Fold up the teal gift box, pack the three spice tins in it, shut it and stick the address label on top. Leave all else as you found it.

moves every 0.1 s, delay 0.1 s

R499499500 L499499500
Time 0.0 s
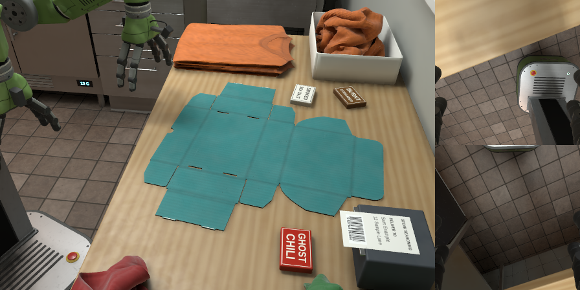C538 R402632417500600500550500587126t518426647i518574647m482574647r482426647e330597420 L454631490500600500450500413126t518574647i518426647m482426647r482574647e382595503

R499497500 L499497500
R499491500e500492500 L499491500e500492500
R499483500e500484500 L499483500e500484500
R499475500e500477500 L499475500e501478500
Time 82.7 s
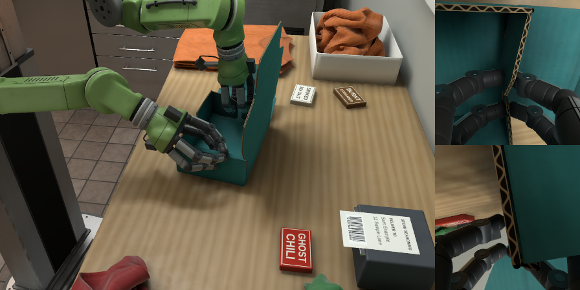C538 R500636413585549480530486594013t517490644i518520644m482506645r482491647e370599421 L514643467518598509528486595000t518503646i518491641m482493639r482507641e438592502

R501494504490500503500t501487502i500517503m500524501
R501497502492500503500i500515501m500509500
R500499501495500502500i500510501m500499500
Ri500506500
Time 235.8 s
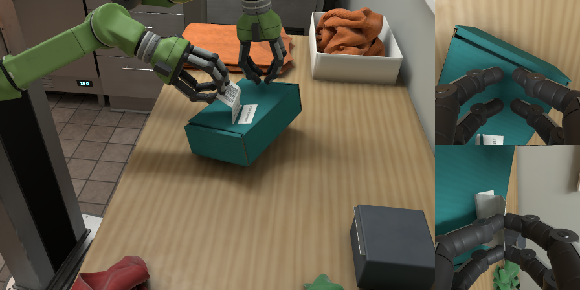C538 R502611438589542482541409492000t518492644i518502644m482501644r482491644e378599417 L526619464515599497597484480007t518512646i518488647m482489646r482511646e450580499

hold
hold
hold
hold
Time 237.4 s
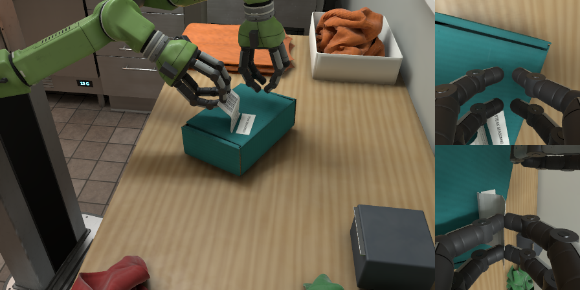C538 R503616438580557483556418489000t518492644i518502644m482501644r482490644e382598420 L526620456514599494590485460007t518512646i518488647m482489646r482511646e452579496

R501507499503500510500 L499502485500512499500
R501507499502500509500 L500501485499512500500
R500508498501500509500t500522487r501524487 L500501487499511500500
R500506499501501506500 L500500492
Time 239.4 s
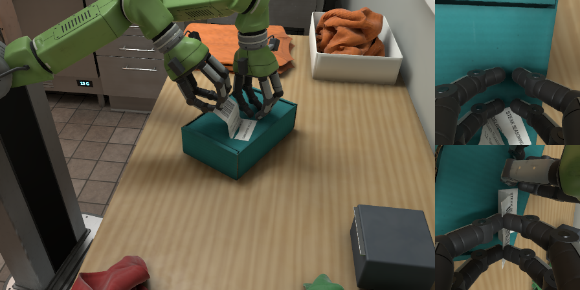C538 R501620438562577485575437481000t518492644i518501643m482500643r482490644e393594424 L523632448513599490578484439005t518512646i518490646m482490646r482511646e451584494

hold
R500500500500500501500 Li500497502m500498502
Lm500497502
Ri500472480m500474481r500526485 Li500496503m500497503
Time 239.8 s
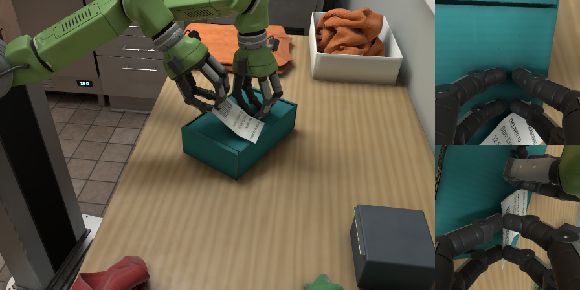C538 R501620438560578485576438480000t518492644i518502643m482500643r482490644e394594424 L523632448513599490578484439005t518512646i518491645m482490645r482511646e451585494

Lm500496503
Li500496503
Lm500496503
Li500495503
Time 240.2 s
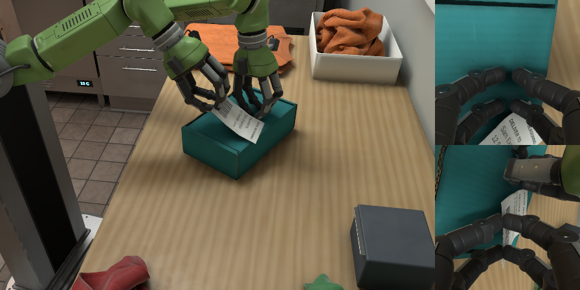C538 R501620438560578485576438480000t518492644i518502643m482500643r482490644e394594424 L523632448513599490578484439005t518512646i518490646m482490646r482511646e451584494

Lm500495503
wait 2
Li500495502
Li500494502
Lm500495502
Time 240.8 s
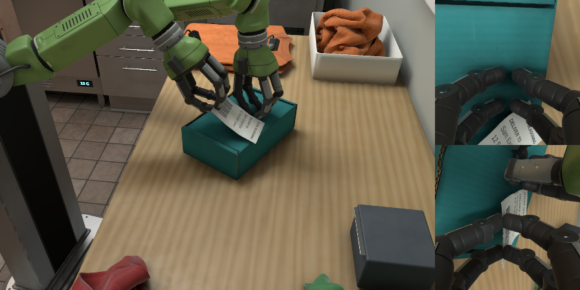C538 R501620438560578485576438480000t518492644i518502643m482500643r482490644e394594424 L523632448513599490578484439006t518512646i518490646m482490646r482511646e451584494

hold
Lm500494502
L500506500i500494503m500494503
R500499500 L502501501
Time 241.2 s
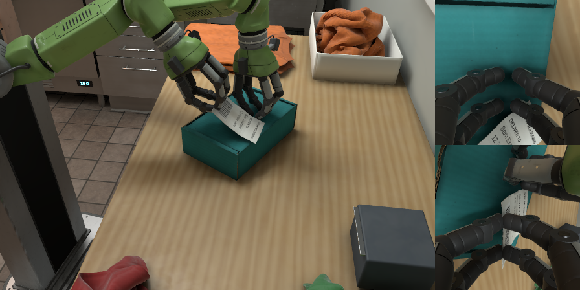C538 R501620438560578485576438480000t518492644i518502643m482500643r482490644e394594424 L523632448513599490578484439006t518512646i518489646m482489646r482511646e451584494

R500499500500500499500 L503496503
R500498500500500498500t501524486i500473481m500474482r500527484 L505491505
R499497503499501496500 L505486504m500498501
R499495508498504494500 L505482504i500503498m500503498
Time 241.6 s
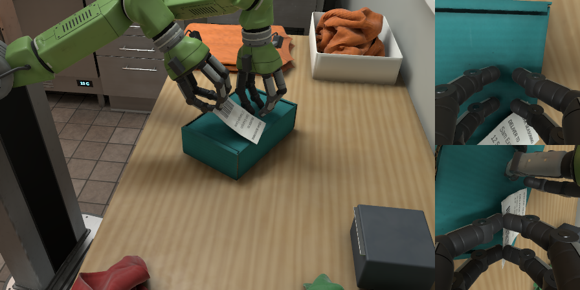C538 R502619438561577485575437480000t518492644i518502643m482500643r482490644e393594424 L525630449512599490578485439011t518512646i518484649m482484649r482511646e452583494

R500495512497508491500 L507481503i500504498m500504498
R503496515496511490500 L511481502i500504498m500504498
R505499517496512490500 L512483498501500501500
R500500500500500500500 L500500500500500500500
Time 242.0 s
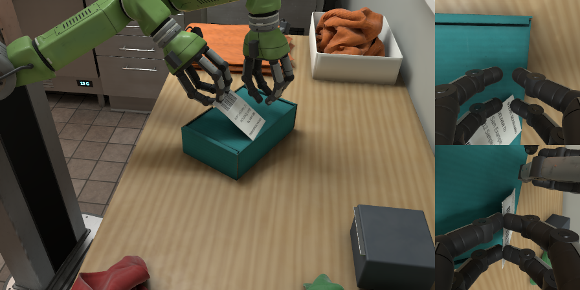C538 R502618442568569474564427475000t519492645i518502643m482500643r482490644e393595425 L529622450512599490578484439008t518512646i518488647m482488647r482511646e455580493

hold
hold
hold
hold
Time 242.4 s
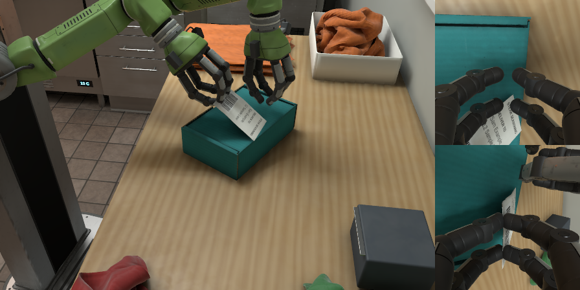C538 R502618441567570476566429476000t519492645i518502643m482500643r482490644e393595424 L528623450512599490578484439007t518512646i518488647m482488647r482511646e455580493

R500499500500499500500 L499499501500499500500
R500499500500494498500 L501496503500494502500
R500497499499488496500 L501491505501489505500
R499496498499484494500 L501487506501484506500
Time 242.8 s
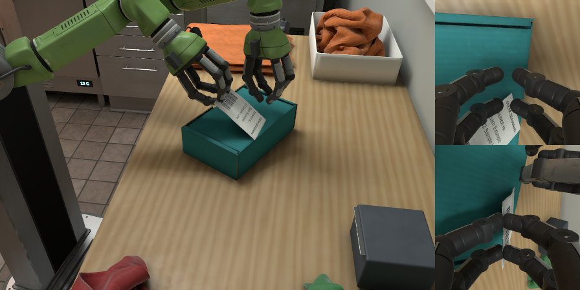C538 R503618442569569479566428480000t519492645i518502643m482500643r482490644e392595424 L528622451511599491581486444007t518512646i518488647m482488647r482511646e455579493

R499495497499482493500 L500486507501482507500
R499495498499481493500 L501486508501482507500
R500495498499481493500 L501486508501482507500
R501496498499481494500i500473482m500475483r500528483 L501487508501482507500
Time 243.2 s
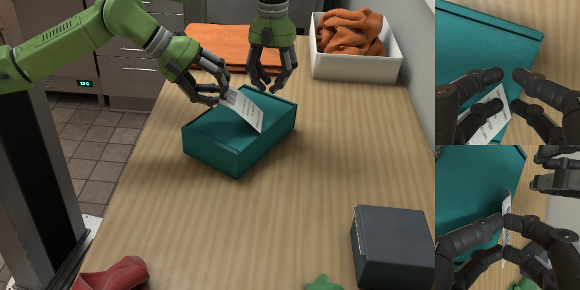C538 R503615441578562497562422497000t519492645i518502643m482500643r482490644e384596420 L529617453503600494594495465007t518512646i518488647m482488647r482511646e460572493

R501497498499481495500 L501488508500481507500
R502499498500480497500 L500491506500481505500
R503500498500480499500 L497495505501481504500
R504501498500480499500 L495499503501481502500
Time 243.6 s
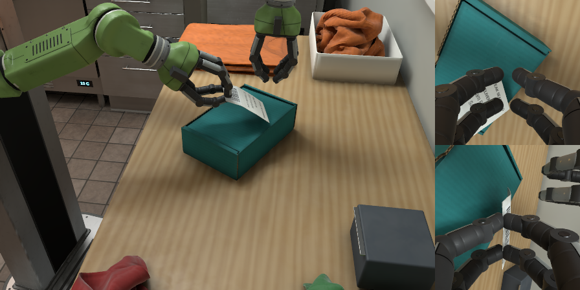C538 R504615441579558519556418513000t519492645i518502643m482500643r482490644e379596421 L529613456496600494600503491007t518512646i518488647m482488647r482511646e463566493

R504502499500479499500 L495501503501480501500
R504503498500479500500 L494502503501480501500
R504502498500479500500 L494502503501480501500
R504501499500480500500 L495501502501481501500
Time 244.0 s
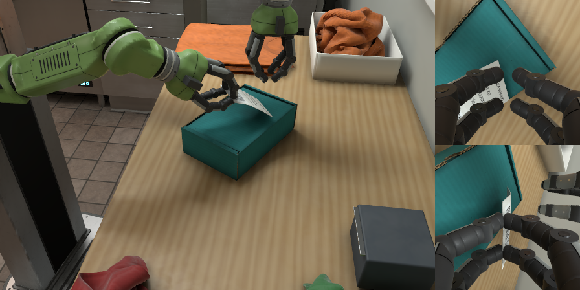C538 R506616440571557541550418528000t519492645i518502643m482500643r482490644e385597422 L527614457496600495598505520007t518512646i518488647m482488647r482511646e462564494

R504501499500480500500 L494502502501481502500
R504501499500480500500 L494502503501481501500
R504502499500480500500 L494502503501480501500
R503505499499482501500 L494502503501480501500
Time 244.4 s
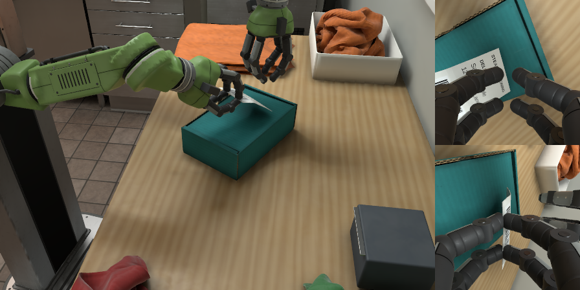C538 R508617440557557559540418541000t519492645i518502643m482500643r482490644e396597420 L525615458496600495589506546007t518512646i518488647m482488647r482511646e459564495

R502508498498486501500 L494501502500481501500
R500512498498492502500 L493504502501482501500
R498515499498497502500 L492506501501483501500
R497514499497499502500 L490511498501486500500
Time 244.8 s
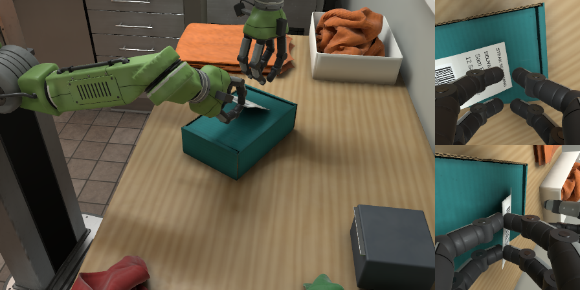C538 R508621440545559567533419549000t519492645i518502643m482500643r482490644e405595417 L523616459496600495573507568007t518512646i518488647m482488647r482511646e457564496

R497512499497500502500 L488516495502491499500
R498510498 L488518494502494499500
R498510498498500501500 L489518493502496499500
R497509498498500501500 L490518493502497499500
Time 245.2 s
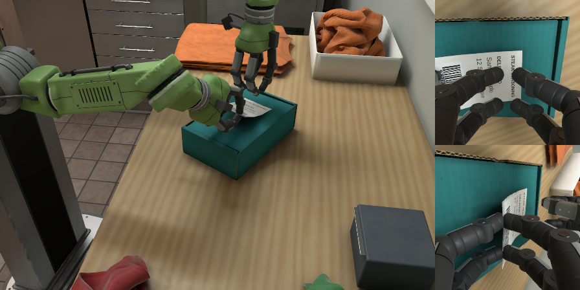C538 R508626439544562565535422551000t519492645i518502643m482500643r482490644e406596417 L519622457497600497564504577007t518512646i518488647m482488647r482511646e454567496

R497508499498500501500 L490517494502497499500
R498505499 L493510497
L496503499500499499500
L498500501
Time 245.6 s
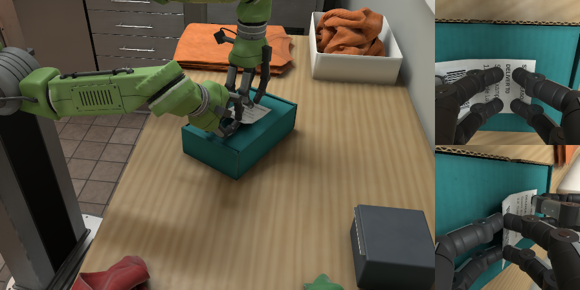C538 R507629438543564564536423553000t519492645i518502643m482500643r482490644e405596417 L516628454499600499561502579007t518512646i518488647m482488647r482511646e451570495

hold
Rt500524485i500474483m500476484r500528482
hold
L499501500
L499504499
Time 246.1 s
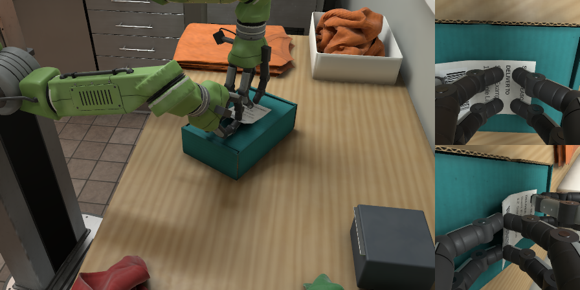C538 R507629438543564564536423553000t519492644i518502643m482500643r482490644e405596417 L516628454499600499561502579007t518512646i518488647m482488647r482511646e451570495

L498507499501500499500
L498508499
L498508499
L499506499
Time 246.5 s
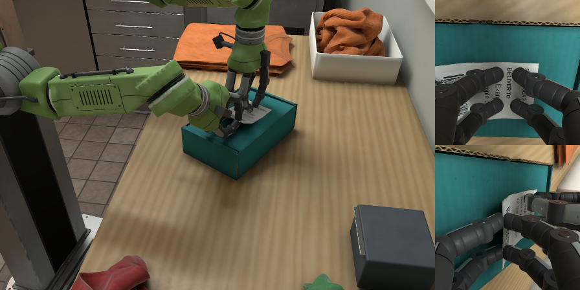C538 R507629438543564564536423553000t519492644i518502643m482500643r482490644e405596417 L516631454499600500561501579007t518512646i518488647m482488647r482511646e450571495

L499506500
L499507501
L499508501
L499510501501500500500m500498501
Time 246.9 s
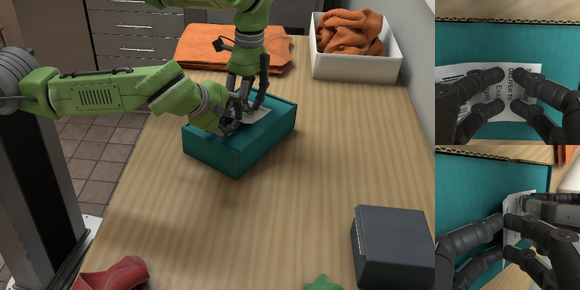C538 R507629438543564563536423553000t519492644i518502644m482501643r482491644e405596417 L516632453500600499561501579006t518512646i518489646m482490646r482511646e450572494

hold
Lm500498501
R500499500500500501500 Lt500497499i500505499m500504499r500495499
Lt500493497i500510496m500509497r500491496
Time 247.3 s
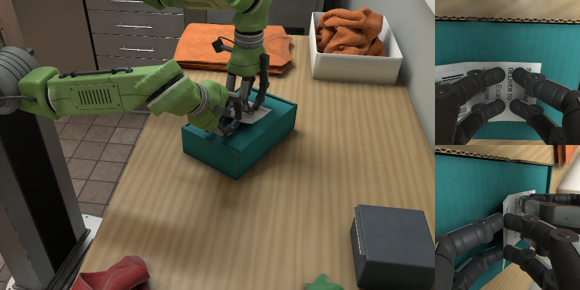C538 R507629438543564563536423553000t519492644i518502644m482501643r482491644e406596417 L516632453501600499561500579006t518512646i518490646m482490645r482510646e450572494

Lt500492497i500510496m500510496r500489496
L497508500t500495498m500507497r500493497
R499500500 Lt500497499i500504498m500505498r500495498
Lt500498500i500503499m500504499r500496499
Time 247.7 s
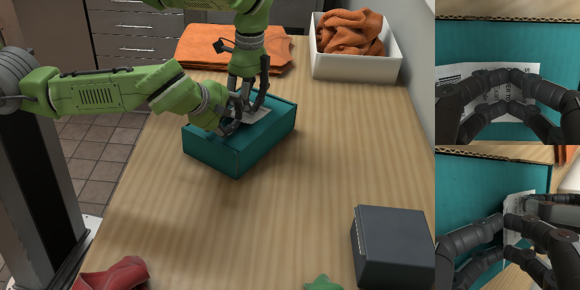C538 R507629438543565563536424553000t519492644i518502644m482501643r482491644e406596417 L517633454501600500561500579000t518507644i518495644m482494644r482506644e450572494

Lt500499500m500503500
Rt500513494i500486493m500486493r500515493 L497508501i500503499r500497500
Rt500501500i500499500m500499500r500501500 L497509501i500502499m500502500
R499499499t500499500i500501500m500501500r500499500 L497510501t500500501m500501500r500498500
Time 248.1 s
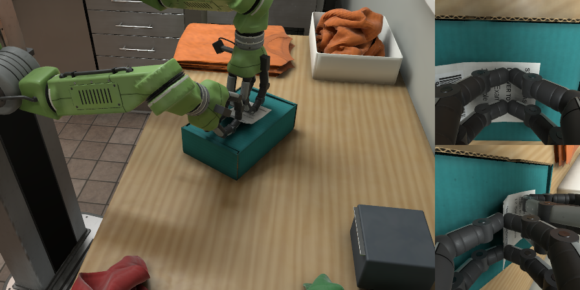C538 R507629438543564563536424553000t519492645i518502644m482501643r482491644e406596417 L517633454501600500561499579000t518507644i518494644m482495644r482507644e450572494

R499499499t500499500i500501500m500501500r500499500 L497511501i500501500m500500501
R499499499t500498499i500502499m500502499r500499499 L497512501t500501501r500499501
Rt500498499i500503500m500502500r500498500 Li500500501
Rt500497499i500503500m500503500r500497500 Lm500499501r500500501
